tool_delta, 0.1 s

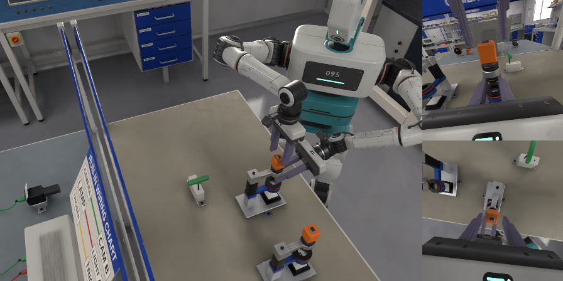R 234 882 769, 0 100 0, -42 0 91, 58. L 237 993 768, -89 27 -37, -39 0 92, 29. Base. Camera 1135, 1 73 69, 100 -1 0

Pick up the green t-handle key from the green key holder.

R514506478500500472482 L500500500500500500471 B500500500
